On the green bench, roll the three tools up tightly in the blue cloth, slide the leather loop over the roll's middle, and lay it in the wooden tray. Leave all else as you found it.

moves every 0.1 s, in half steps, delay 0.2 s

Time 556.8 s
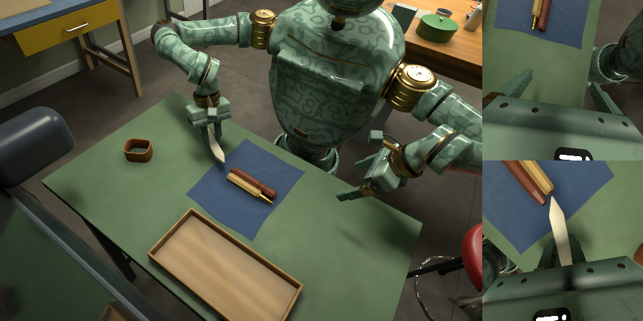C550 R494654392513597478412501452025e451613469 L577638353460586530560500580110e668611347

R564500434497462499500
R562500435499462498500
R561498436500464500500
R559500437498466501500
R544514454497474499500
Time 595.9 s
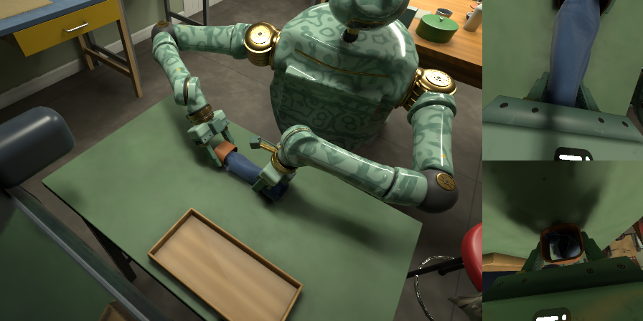C550 R503661388551577461560500580065e450617476 L527665370473594521560499580051e611619334

hold
hold
hold
hold
hold
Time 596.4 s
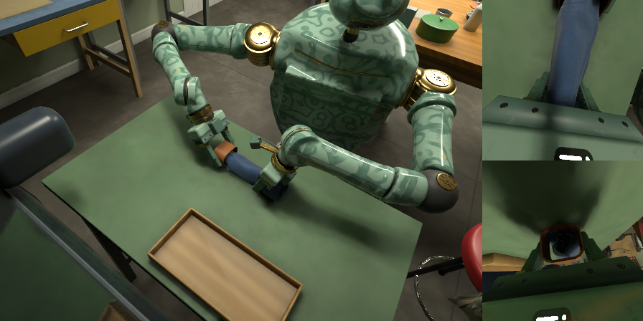C550 R503661388551577461560500580065e450617476 L527665370473594521560500580051e611619334

hold
hold
hold
hold
hold
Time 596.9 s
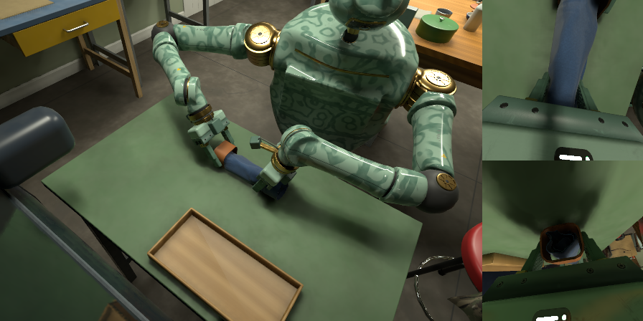C550 R503661388551577461560500580065e450617476 L527665370473594521560499580048e611619334

hold
hold
hold
hold
hold
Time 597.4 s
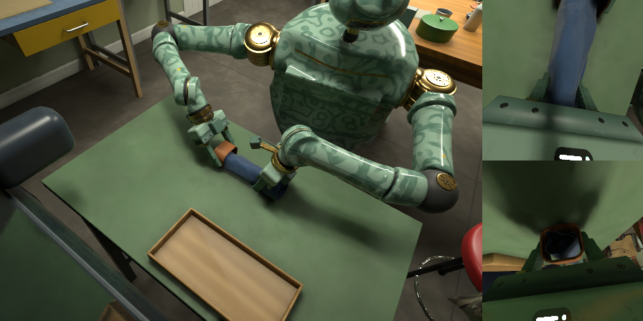C550 R503661388551577461560500580065e450617476 L527665370473594521560499580047e611619334

R501498502500500500504 L500496500499500503500
R503498501 L500494500501500504500
R510498493 L501492502502500503500
R520498487e496504476 L501492502502500503500
R525498483499500498504 L501494502502500503500
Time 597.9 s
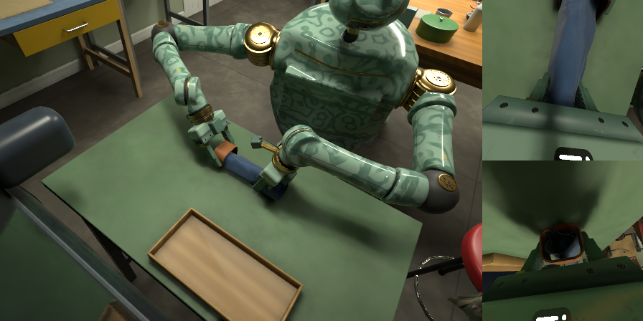C550 R503661387551577461560500580065e450617476 L527665369471593521560500580047e611620334

R525498483
R525500483
R524498482
R524498482
R525498483
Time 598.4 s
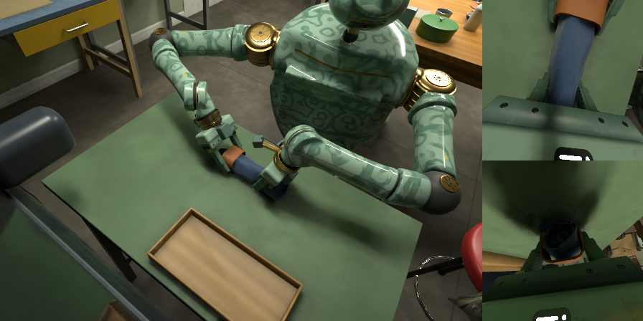C550 R510661383552576461560500580066e449620469 L527664370470593523560500580046e612620334

R525498483
R527498482
R530498480
R533498478
R534498475
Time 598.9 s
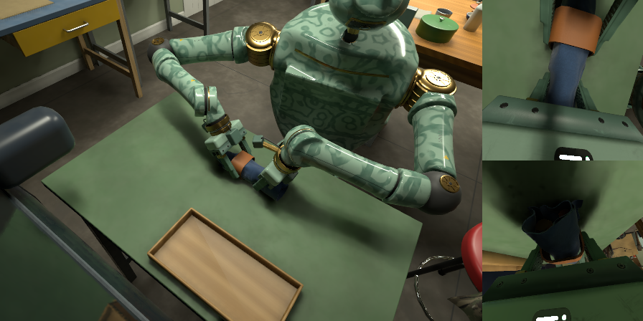C550 R516661378552576461560500580066e449623461 L527664370470593523560500580046e612620334

R532498476
R520498487
hold
hold
hold
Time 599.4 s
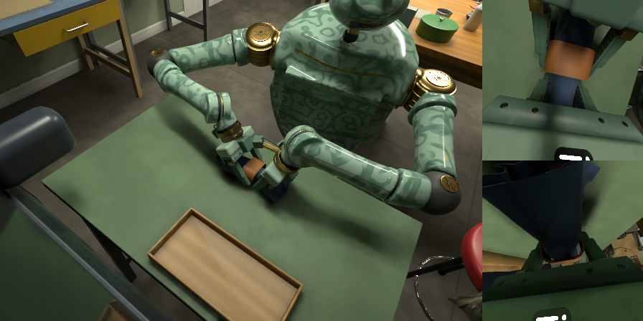C550 R523661373552577462560500580066e450627450 L527664369470593522560500580045e612620334

hold
hold
hold
hold
hold
hold
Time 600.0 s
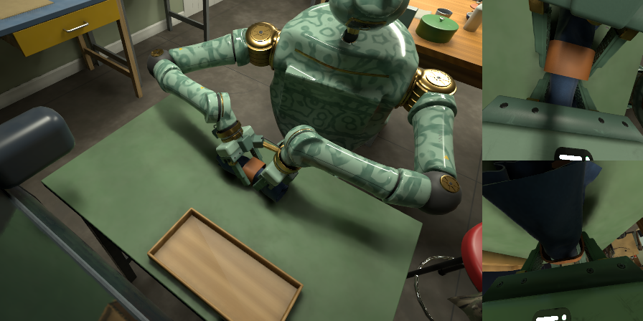C550 R523661373552576461560500580066e450627450 L527664369470593522560500580045e613620334

hold
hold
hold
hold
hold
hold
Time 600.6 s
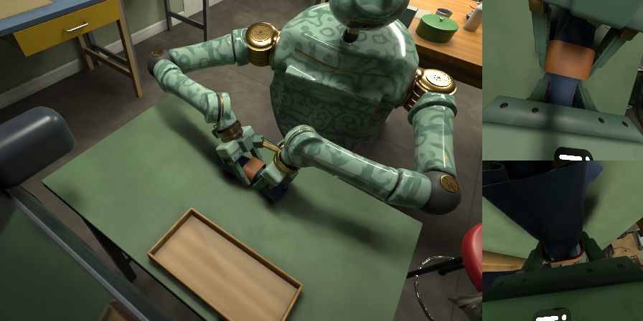C550 R523661373552576461560500580066e450627450 L527664369470593522560500580045e613620334

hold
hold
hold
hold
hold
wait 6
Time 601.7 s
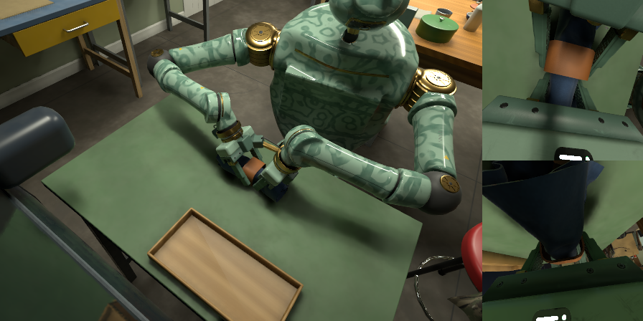C550 R523661373552576461560500580066e450627450 L527664369470593523560500580045e613620334

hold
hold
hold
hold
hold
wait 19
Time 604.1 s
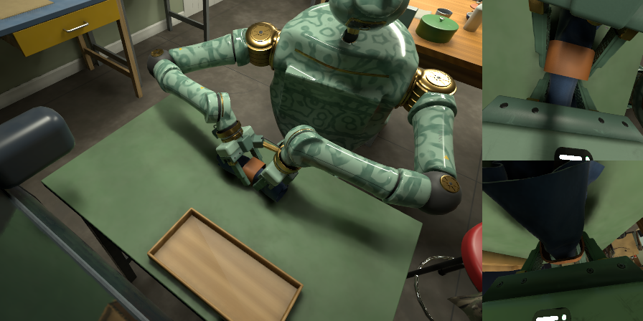C550 R523661373552576461560500580066e450627450 L527664369470593523560500580045e613620334

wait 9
R503498501500500500490 L499500503500500500513
hold
hold
hold
L504488499500500500519
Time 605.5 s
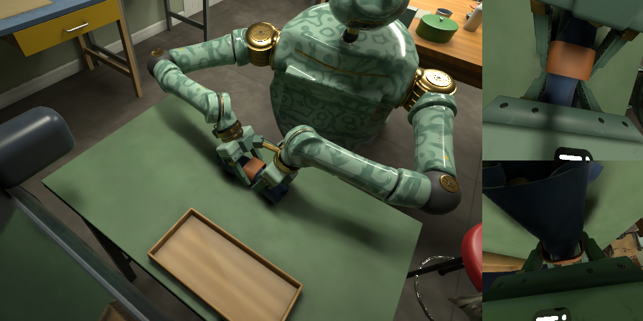C550 R523661373552577462559500580066e450627450 L527664369470593522560500580058e612620334

L519452490e517480493
R499492498498502497500 L538424477
R498478494492500491500 L559424470501500502500
R496464483487500484500 L577440468502500503500
R493458464490500485500 L587452464
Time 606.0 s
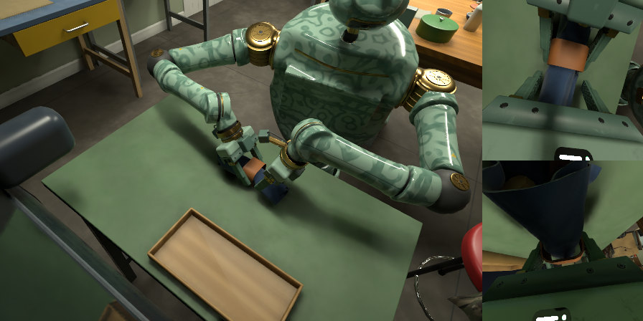C550 R523661372552576461560500580065e450627450 L531655367470593522560500580077e616616332

R487460444493500490500 L591458464503500501500
R485464426494498494500 L591460464504500502500
R484470417 L591460464
R482472411e515490428 L593460462501500502500
R482474411e519486427 L580464469501500502500
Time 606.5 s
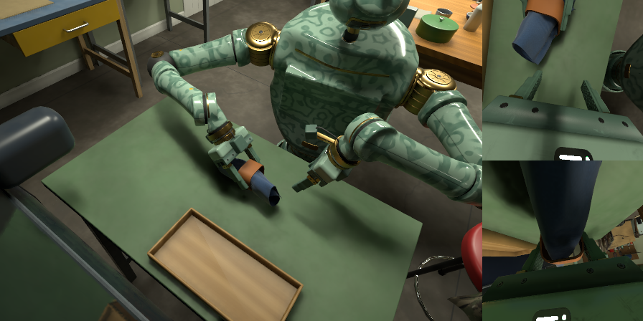C550 R520651361560567456559500580065e451627446 L553642357467591524560500580077e640610330

R481478410500500500500e523488430 L548478482
R479484411
R476492410
R475498408
R476502410498500501500
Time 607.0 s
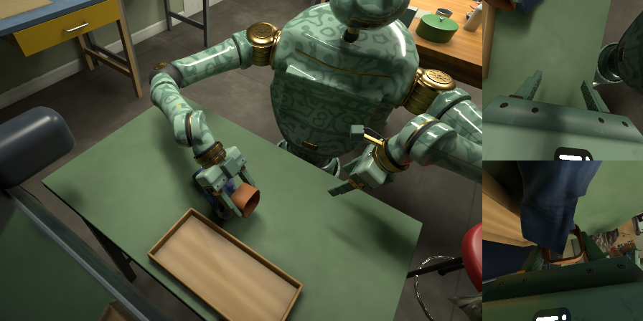C550 R515645337561566456558499581065e457625427 L569635351466591525560501580077e657608333

R476502410
R474504410
R476508413
R479522428502500506500
R486536449503500508500
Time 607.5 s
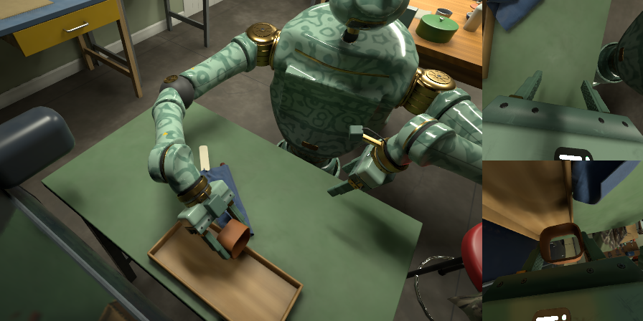C550 R509645312562565457558499582065e469621407 L569635351466591525560500580077e657608333

R493544478506502508500
R499546498508502512500
R502536511508500512500
R507528514507500510500
R507524514507500510500
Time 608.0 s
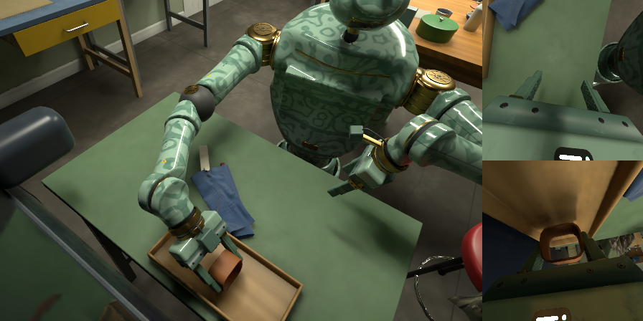C550 R506654301558570459558500582065e482619395 L569635351466591525560500580077e657608333

R506520513506500508500
R503510508503500505500
hold
hold
R499464506
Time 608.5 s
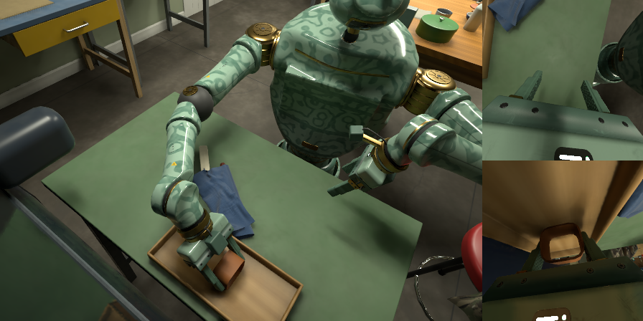C550 R507660304553576463558500582065e481620397 L569635351466591525560500580077e657608333

R496428512501502502500
R486418536
R474436563
R462462583501500497500
R456482596501500497500
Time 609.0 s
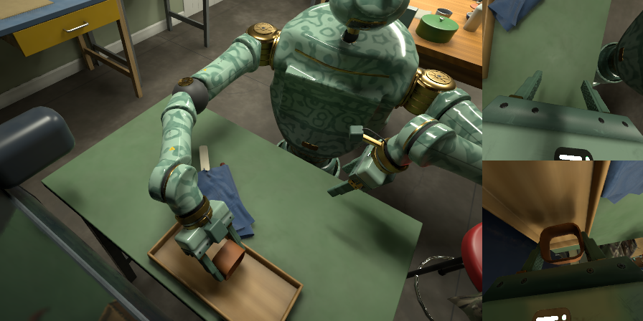C550 R506649307551577462559500581065e476614400 L569635351466591525560500580077e657608333

R455490602
R454490605
R454490605502500499500
R453492603
R450494603
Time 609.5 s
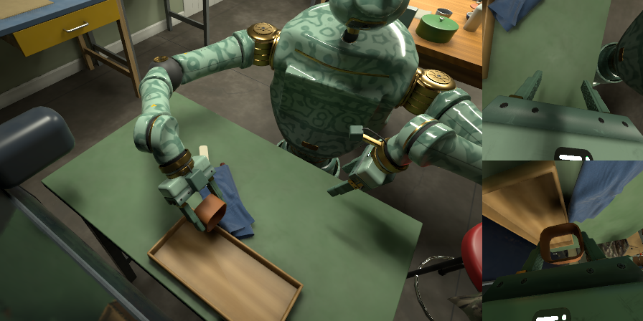C550 R495643332551577461559501580065e457615423 L569635351466591525560500580077e657608333

R447496600500500500500
R440500598
R434506592
R428510586
R424516584
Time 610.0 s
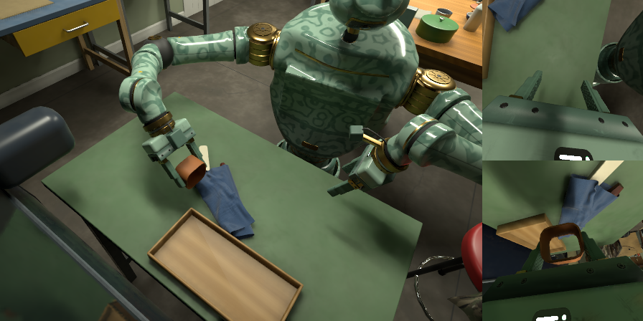C550 R481642358551577461560501580065e448615450 L569635351466591525560500580077e657608333

R423516582
R423516582
R422516581
R422518581
R423518580
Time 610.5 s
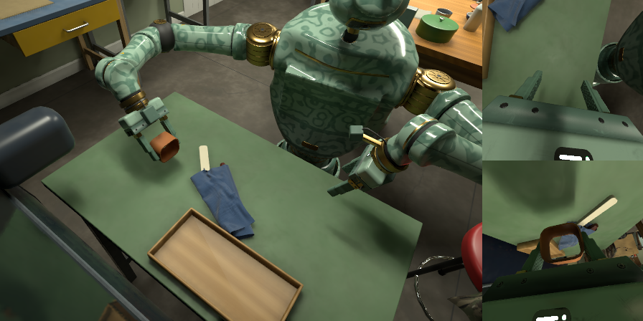C550 R461645380551576461560501580065e449613471 L569635351466591525560500580077e657608333

R427522578
R443540559
R462560540
R481556518
R494538506501500502521
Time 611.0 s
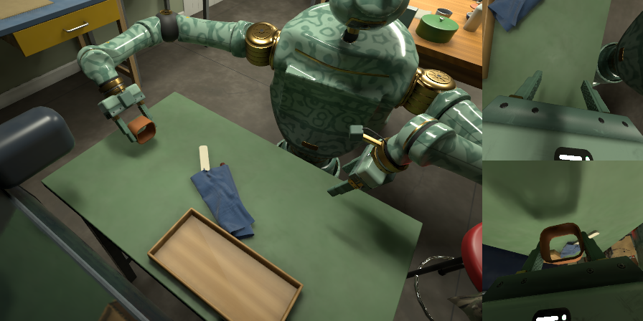C550 R442652400552576461560500580065e451611483 L569635351466591525560500580077e657608333

R501518502
hold
hold
hold
hold
